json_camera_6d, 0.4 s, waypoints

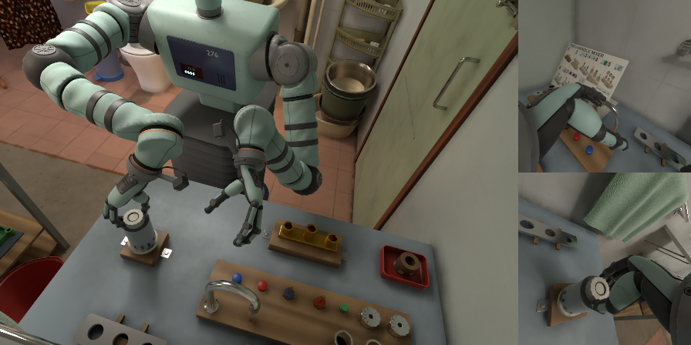R -268 94 621, -9 66 75, -84 36 -41, 34, tips 8 15 104, 19 63 106, 2 61 105. L -63 94 532, -65 76 2, -68 -59 44, 74, tips 12 4 105, 18 -82 105, 3 -83 105. Base. Camera 689, 9 -66 -75
{"right": {"position": [-0.268, 0.094, 0.621], "rotation": [0.539, 0.664, -0.519, -0.838, 0.358, -0.412], "gripper": 0.034, "thumb": [0.008, 0.015, 0.104], "index": [0.019, 0.063, 0.106], "middle": [0.002, 0.061, 0.105]}, "left": {"position": [-0.063, 0.094, 0.532], "rotation": [-0.349, -0.272, -0.897, -0.675, -0.591, 0.441], "gripper": 0.074, "thumb": [0.012, 0.004, 0.105], "index": [0.018, -0.082, 0.105], "middle": [0.003, -0.083, 0.105]}, "base": [0.000, 0.000, 0.000]}

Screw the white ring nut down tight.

{"right": {"position": [-0.268, 0.064, 0.583], "rotation": [0.553, 0.621, -0.556, -0.831, 0.364, -0.419], "gripper": 0.040, "thumb": [0.009, 0.012, 0.104], "index": [0.019, 0.066, 0.106], "middle": [0.002, 0.065, 0.105]}, "left": {"position": [-0.063, 0.094, 0.532], "rotation": [-0.349, -0.271, -0.897, -0.675, -0.591, 0.442], "gripper": 0.074, "thumb": [0.012, 0.004, 0.105], "index": [0.018, -0.082, 0.105], "middle": [0.003, -0.083, 0.105]}, "base": [0.000, 0.000, 0.000]}
